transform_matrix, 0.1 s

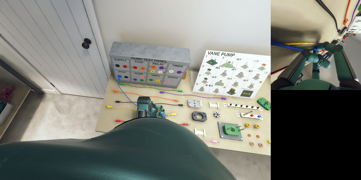R 411 -60 860, 24 -73 -64, 20 -61 77, 20, tips 0 29 104, 12 7 149, -11 6 149. Base. Head 18 61. Camera 93 21 1688, 47 16 -87, 32 -95 0
matrix: 0.950 0.203 0.236 0.411 0.311 -0.610 -0.728 -0.060 -0.003 0.766 -0.643 0.860; gripper: 0.020; thumb: 0.000 0.029 0.104; index: 0.012 0.007 0.149; middle: -0.011 0.006 0.149
base: 0.000 0.000 0.000
head: 0.321 1.057

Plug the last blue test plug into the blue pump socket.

matrix: 0.934 0.233 0.272 0.415 0.358 -0.600 -0.716 -0.051 -0.003 0.766 -0.643 0.871; gripper: 0.005; index: -0.004 -0.003 0.138; middle: 0.006 -0.004 0.137
head: 0.319 1.056
